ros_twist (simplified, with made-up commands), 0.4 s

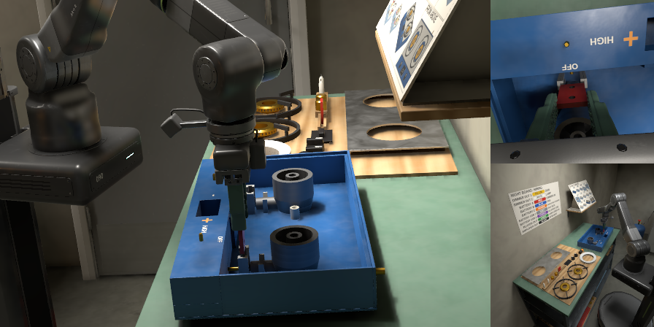R 600 -374 934, 0 0 -100, -30 95 0, 33. Base. Camera 1037 -1394 1416, -36 87 -34, 93 35 -8

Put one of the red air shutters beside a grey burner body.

twist: {linear: {x: 0.001, y: 0.000, z: -0.011}, angular: {x: 0.00, y: 0.00, z: 0.00}}
gripper: {position: 0.000}
cmd_vel: {linear: {x: 0.000, y: 0.000}, angular: {z: 0.000}}
